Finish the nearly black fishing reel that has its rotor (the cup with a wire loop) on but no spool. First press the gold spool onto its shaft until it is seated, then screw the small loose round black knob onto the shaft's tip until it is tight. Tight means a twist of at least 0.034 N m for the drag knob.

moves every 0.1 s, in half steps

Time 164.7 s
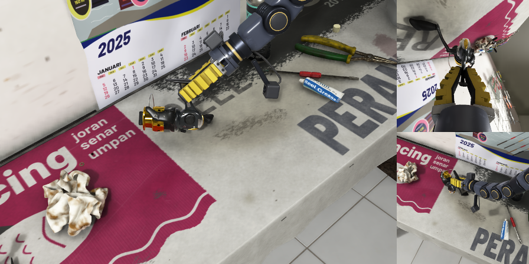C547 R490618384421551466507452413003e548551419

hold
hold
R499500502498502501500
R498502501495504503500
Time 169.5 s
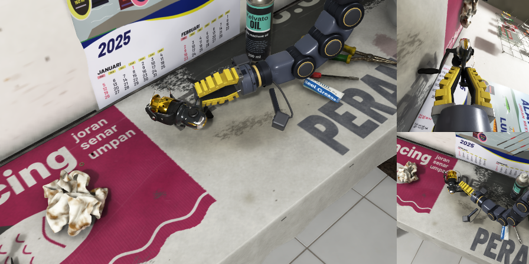C547 R496625389405510471498404473004e555574412

R506504500496502499500
hold
hold
R502494501493500496500
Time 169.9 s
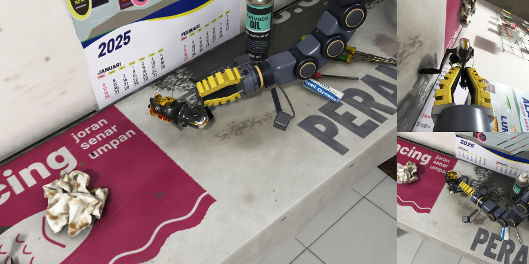C547 R497625389405509472498403474004e556574412

R502484499485498494500
R501482498477498494500
R500492500471500492500
R500498500469502492500
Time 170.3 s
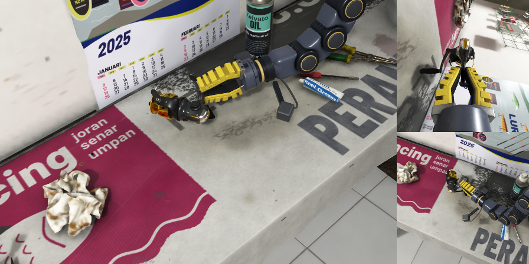C547 R497622389405510470493401490003e555571414

R500498500469502492500
R501498498469502492500
R502500499469502492500
R503500497469504492500
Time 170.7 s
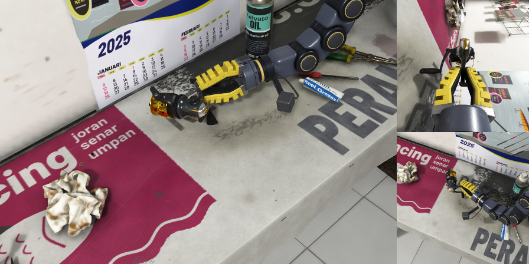C547 R497622389405509469486402513003e555571415

R503500497467506491500
R503500497467506491500
R503500497467506491500
R503500497467508491500
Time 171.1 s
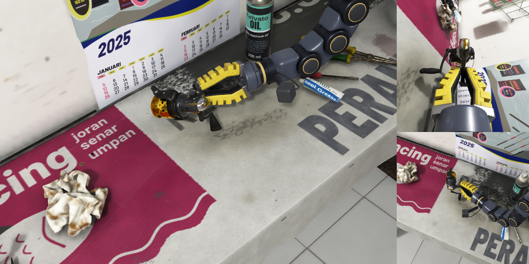C547 R498622388405508471481409537003e557572413

R503500497467510491500
R503500495469510492500
R503500495469510492500
R503500497473510493500
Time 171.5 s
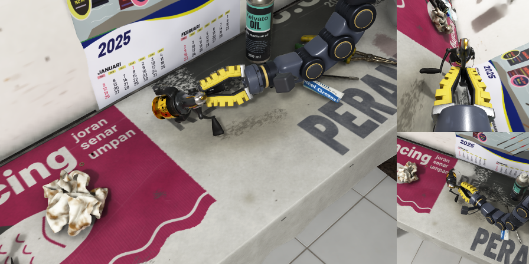C547 R499623387403509476478422559003e560573409

R503498497481508495500
R502498499488506497500
R500498500
hold
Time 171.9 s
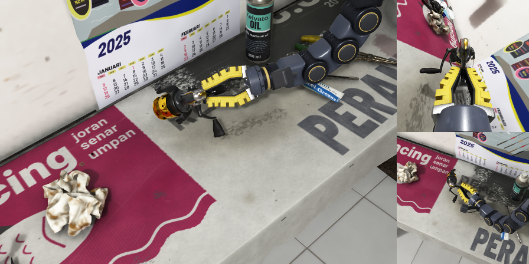C547 R499622387403509479479429568003e562573407

hold
R501500498494502500500
R501502496486504498500
R503504495478508496500
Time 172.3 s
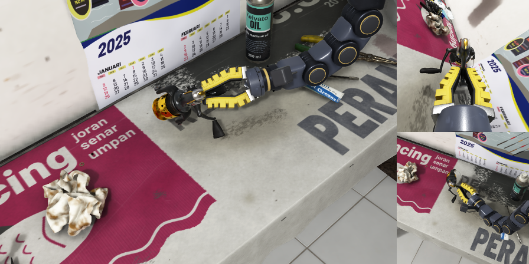C547 R499623386402509481480434573003e562573406

R503506497472512495500
R503506497470512494500
R503506497472514495500
R502506494474514495500
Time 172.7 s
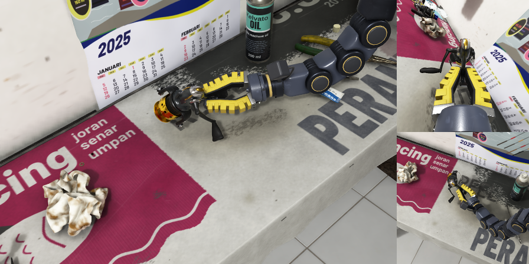C547 R500624385401510489485452587003e566575401

R501506496474516495500
R503506497474516495500
R502504494474516497500
R501504496476518498500
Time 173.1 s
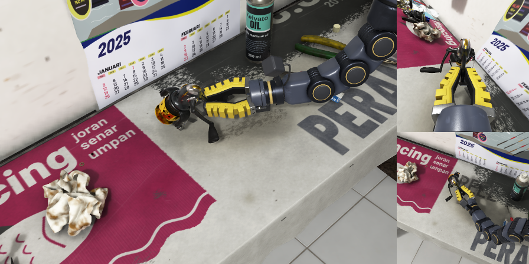C547 R500625384401512499495471595003e571577396

R503506497478518496500
R501506496478518496500
R501506496478518496500
R501508496478518496500
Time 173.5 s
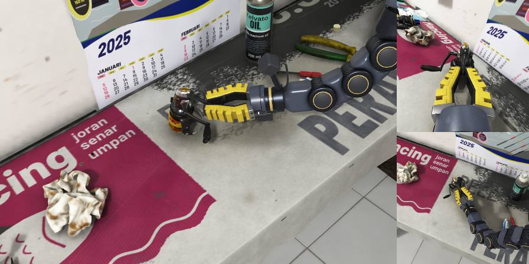C547 R500627384402516510508487599003e574579391

R501508498478518496500
R499508496478520496500
R501510498480520497500
R501508498484516498500
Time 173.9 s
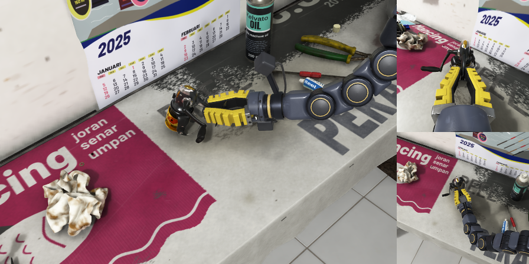C547 R500629383404520521522502598003e575581387

R501506498488512499500
R500504500494506498500
hold
hold
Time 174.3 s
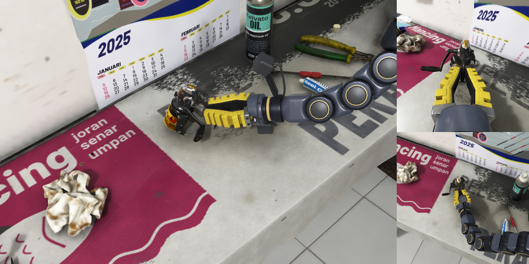C547 R500629383405521524526506596002e575581386

R500500500498500493500
R500500500495500486500
R502500501495500480500
R502500501494498474500
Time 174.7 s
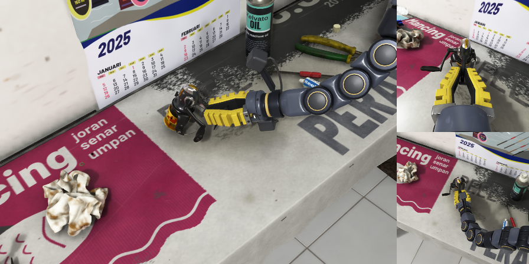C547 R501629383408533523526506596003e573577386

R502498501493498471500
R502498499491498471500
R502498501493498471500
R502498501493498471500
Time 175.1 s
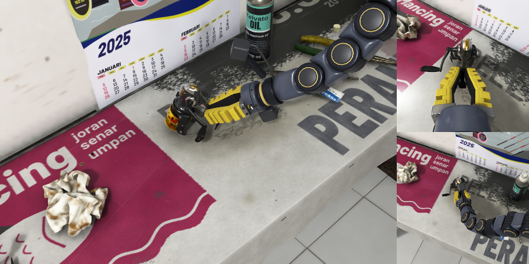C547 R501629383417553519526505596003e568565390

R502500501492498473500
R500498500492500473500
R501498498491500471500
R502498501491498473500
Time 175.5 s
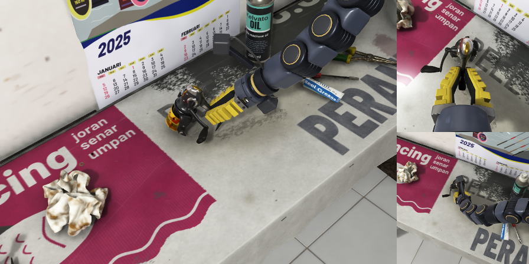C547 R501629383430570515527506596003e562558394

R502498501493498478500
R500500500496498483500
R498500499
R500500500499500498500
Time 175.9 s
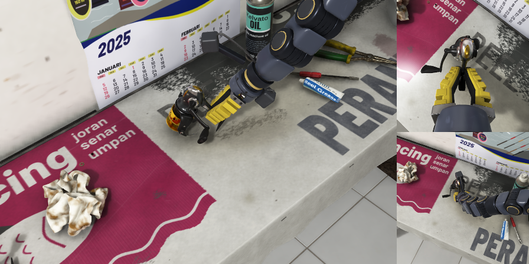C547 R501628382437577513526506596003e558554396

R500500500
hold
R500500500501500498500
R500500500499500496500
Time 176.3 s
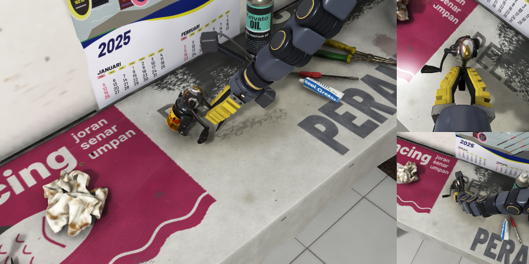C547 R501628382438577512526506596002e558554396

R502502501498498491500
R504502501498496485500
R504504501497496481500
R501504502497496479500
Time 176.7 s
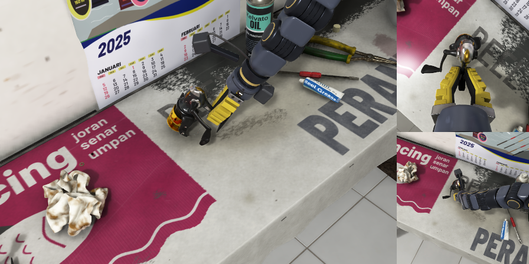C547 R502629382447584509524505597003e556552398

R504504501497494479500
R504506501497494481500
R504506501497496481500
R503506503497496479500
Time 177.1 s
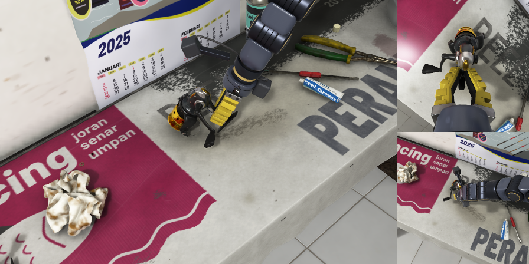C547 R503629383460591506521503598003e552550401

R501506502497496479500
R500506500497496481500
R502506501497496481500
R502504501498496485500
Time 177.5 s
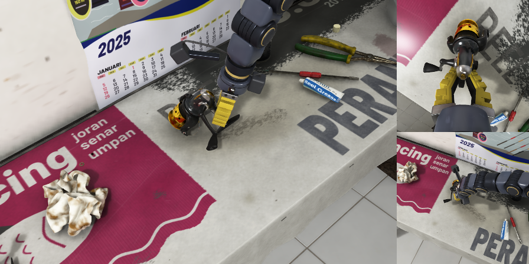C547 R503630382473596502518503598003e548551403

R501506502499496487500e497514503
R501506504e502514501
hold
hold
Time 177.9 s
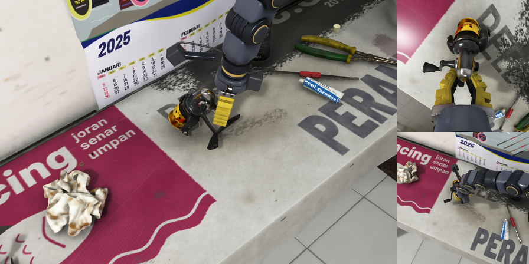C547 R503630383477597501517503599003e547552403

R504506501503498505500
R506506500503496511500
R508506500505492520500
R512506503508490527500
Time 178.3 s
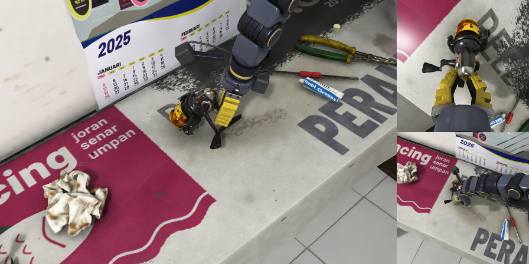C547 R504630383466594503513501599003e550551402

R515506500507488529500
R513508497508488527500
R513510497508490527500
R513512497507490529500
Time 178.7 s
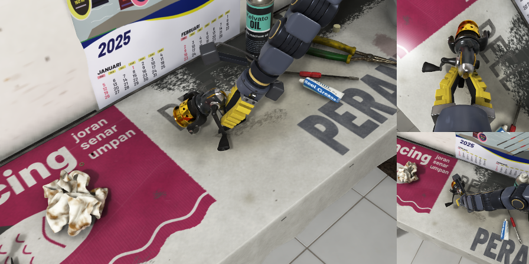C547 R507631383447585504505498600003e558552401

R515512498507490529500
R513514499509492527500
R512514501511492528500
R510512501511492528500e558548482
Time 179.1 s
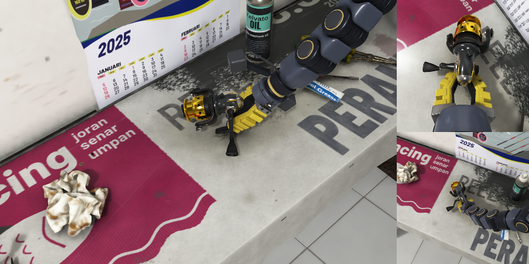C547 R510634382431572506500491600003e570561398

R507506498508494525500e543538484
R505506497506496516500
R502502499502498509500
R502500501
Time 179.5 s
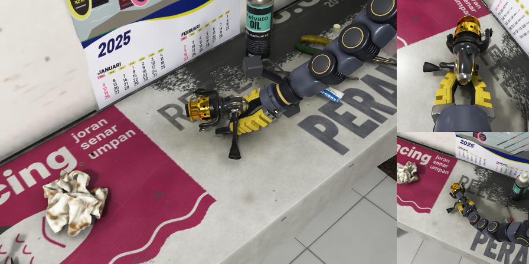C547 R510635382423564506498488599002e577567396

hold
hold
R500500500503500503500
R502502501507500506500
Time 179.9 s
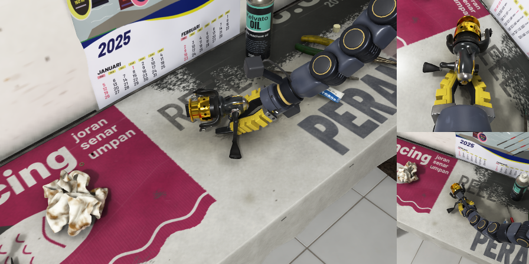C547 R510635382422562508499486599002e578567395

R504504499508498508500e507512489
R505504497510496509500
R503504497510498511500
R503504497512498511500
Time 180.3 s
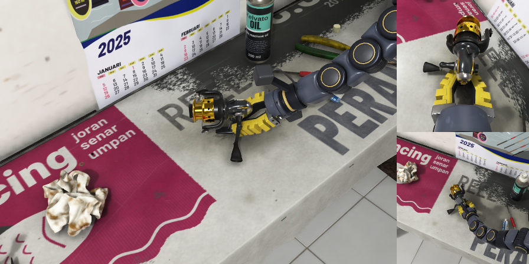C547 R511635382417555511498479598002e580571393

R502504499510498509500e505512489
R502502501507500506500e498504493
R504502501503500503500e495500495
R504502499504500501500e495496497
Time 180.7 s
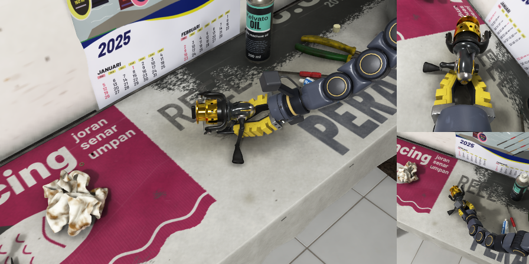C547 R512636382415551513498474596003e581572391

R506500500504500499500e493494496
R506500500504500499500e493494496
R505500497504500499500
R504500499504500499500
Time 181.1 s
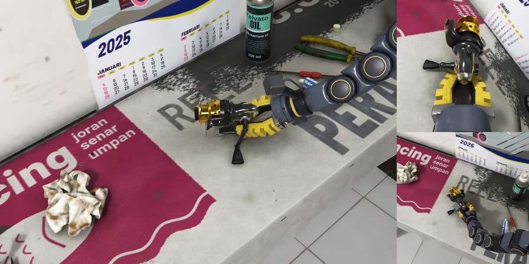C547 R513636381415551515499470595002e580571390

hold
hold
hold
R502500499502500501500
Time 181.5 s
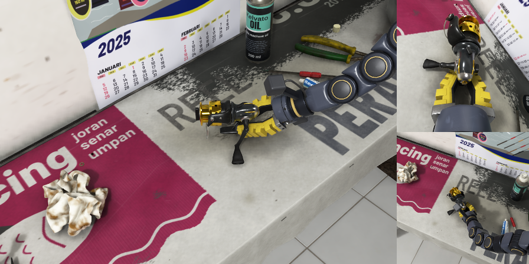C547 R513636381415551515498470595002e580571390

R504500499
R504500499502500501500
R504500499502500501500
hold
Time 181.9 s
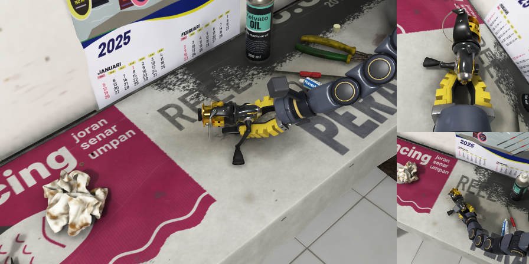C547 R514636381415551516498468595002e581571389

hold
hold
R500500500501500498519
hold
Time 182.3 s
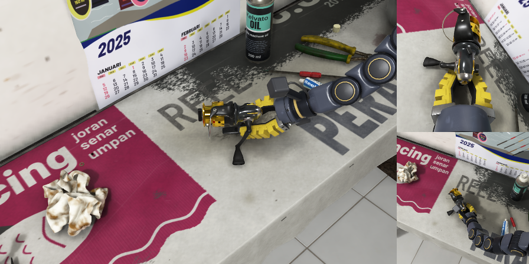C547 R514636381416551516498468595017e580571389

hold
hold
hold
R502500501
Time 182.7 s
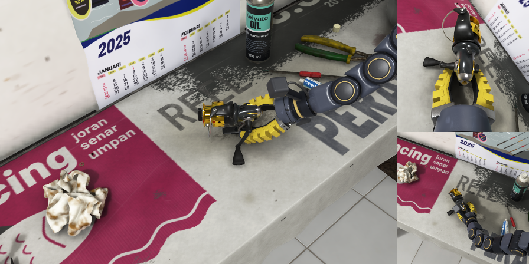C547 R514636381416551516498468595027e580571389

R506498500
R513496499
R525492500
R537488499
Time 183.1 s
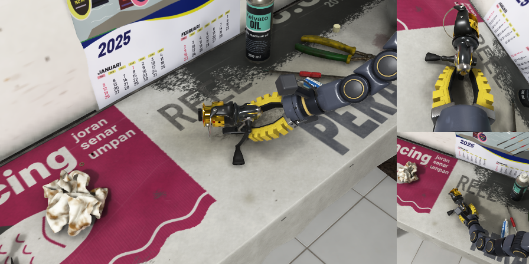C547 R519635381416551516498468595027e582569389

R544478497
R544460499e500448508
R535452499e491442512
R519456499e491454512
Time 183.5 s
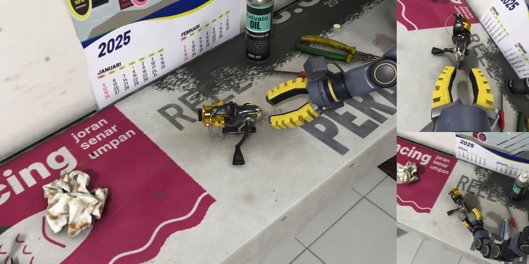C547 R527626381415551515498468595027e583559392

R508472500e496474507
Re498488501
R499498502
hold
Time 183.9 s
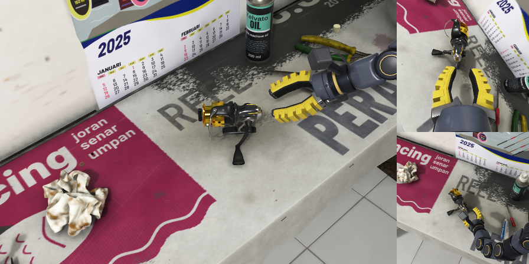C547 R528624381416551516498468595027e582556393

hold
R500490500501502496529
R500478500503504490500
R495466497505510483500
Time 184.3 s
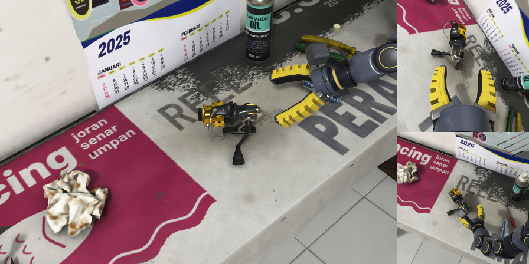C547 R527621381419555519499467594057e581553393

R488460491507514475500
R478464482508516469500
R469472476509516467500
R462482470507516467500
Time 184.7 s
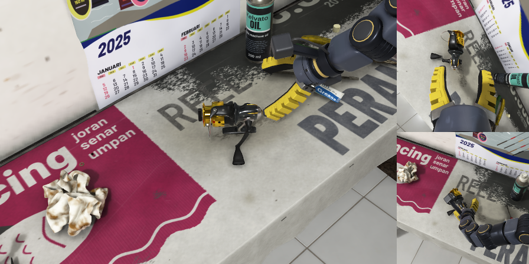C547 R522613377436570531502461592057e579546389

R461490467505516466500
R463502476507514467500
R465514485506512470500
R472524497502508476500
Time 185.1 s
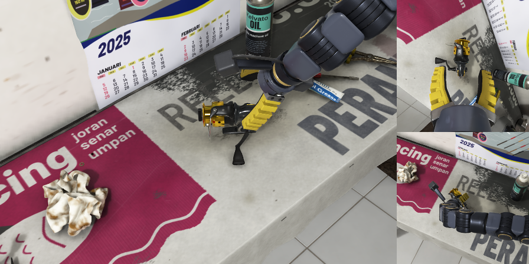C547 R514614372457581540502457590057e570554382

R478528507502504484500
R481524510
R489518510
R495506505
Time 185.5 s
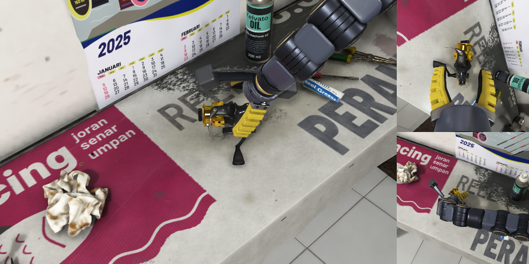C547 R510619374462583541501456590057e565561382

hold
hold
R499506502
R497512505
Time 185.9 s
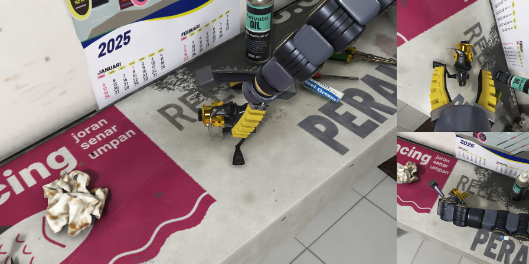C547 R510620374461583541501456590057e565562383

R494520509
R491524512
R491524512
R493522511
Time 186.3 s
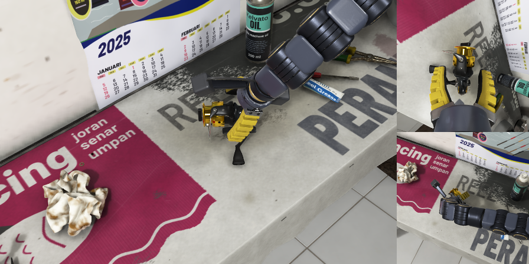C547 R508624376461583541501456590057e563565384

R494516507
R495510503
R498504501
hold
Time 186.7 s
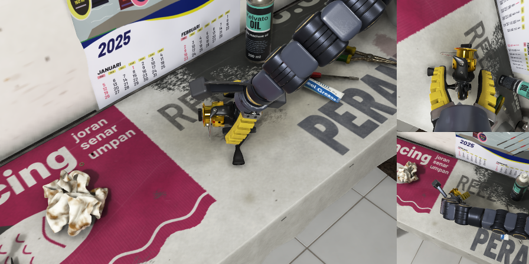C547 R508626377461583541501456590057e562567384

hold
hold
R500500500500500500476
hold
hold
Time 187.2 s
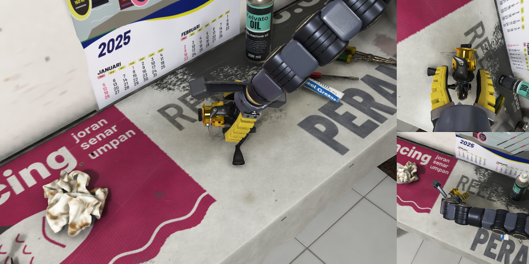C547 R508626377461583541501456590042e562567384

hold
hold
hold
R500500500500500500496
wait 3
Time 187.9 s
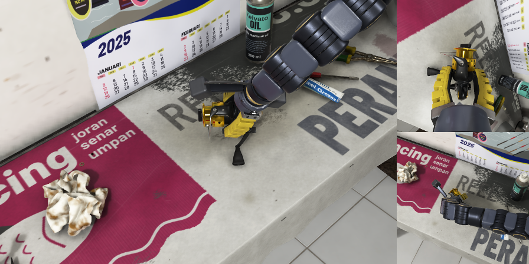C547 R508626377461583541501456590038e562567384

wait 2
R499498502500496500500
R499496504500490500500
R500496506500484500500
R500496508500476500500
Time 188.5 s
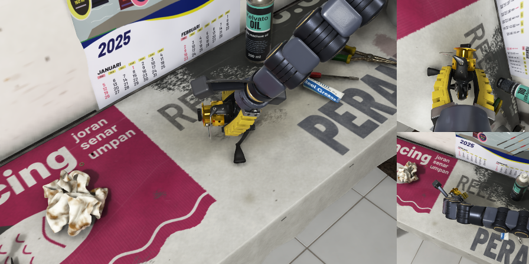C547 R507626378459583538495456590038e563563385

R500496508500470500500
R499498510500470500500
R500496508498468499500
R499498510498468499500
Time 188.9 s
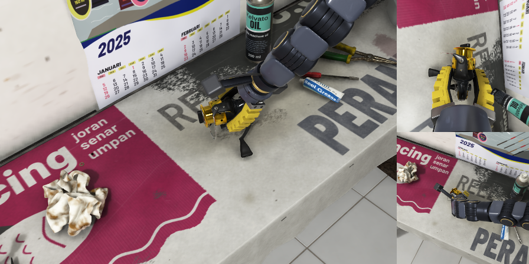C547 R507626380451583528475456586038e562555390

R499498512500468500500
R499500512502468499500
R497496510500470500500
R497498510500468500500
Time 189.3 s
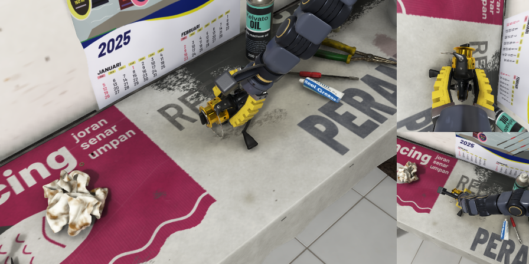C547 R507625383446583515455456578038e561550397

R497500510500468500500
R497500512498470499500
R497498512498470499500
R497500512501468498500
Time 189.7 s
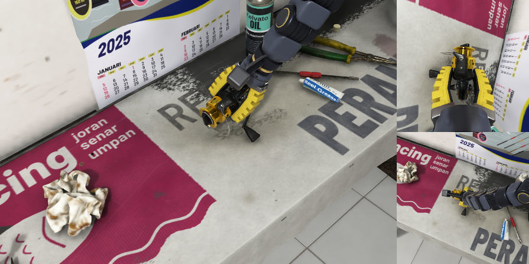C547 R506626385444583502438457565038e557547405

R495496511500468500500
R497498510500468500500
R497500510500468500500
R496500509500470500500
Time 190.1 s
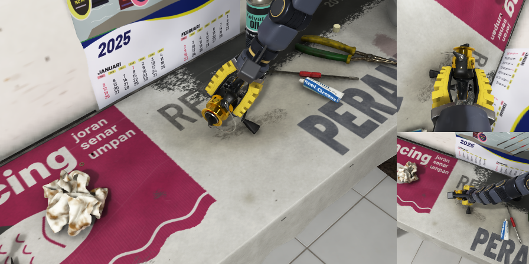C547 R506625387445583488424456548038e553545414

R498498508500472500500
R500498508500480500500
R498498506500488500500
R499500502500494500500
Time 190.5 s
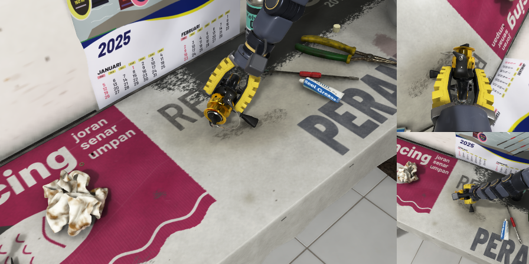C547 R505625389448583480417456535038e551545420

hold
hold
hold
R500498500500496500500
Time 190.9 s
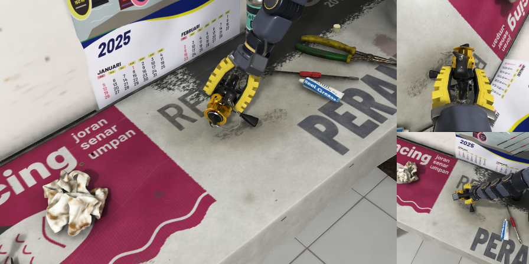C547 R505626389448583479417456534038e551545420

R499498502500490500500
R497498503498482499500
R497498505498474499500
R496498507500470500500
